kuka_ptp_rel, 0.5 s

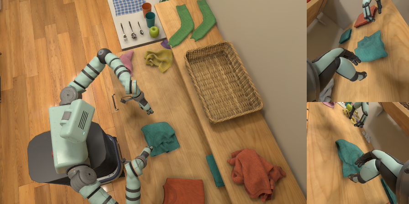R joints 59 74 -7 134 115 -99 56, 475 -191 906, 4 4 -100, 76 65 6, 32, tips 13 17 104, 18 62 105, 4 63 105. L joints 112 64 -65 111 115 -78 44, 535 49 928, -2 3 -100, -58 81 4, 32, tips 13 -18 104, 17 -61 105, 4 -63 105. Torso joints 87. Base. Camera 498 -398 2130, 7 37 -93, 96 -28 -4

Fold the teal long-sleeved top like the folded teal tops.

R: PTP_REL {A1 -3.33, A2 -6.85, A3 4.41, A4 -5.89, A5 5.88, A6 0.40, A7 -20.34}
R: GRIP(35.7)
L: PTP_REL {A1 0.63, A2 -11.47, A3 -0.82, A4 -16.52, A5 3.22, A6 -2.96, A7 -11.61}
L: GRIP(35.4)
L: SET_thumb({thumb_x 0.1, thumb_y 2.6, thumb_z 0.1})
L: SET_index({index_x 0.0, index_y -2.5, index_z 0.1})
L: SET_middle({middle_x 0.0, middle_y -1.0, middle_z 0.8})
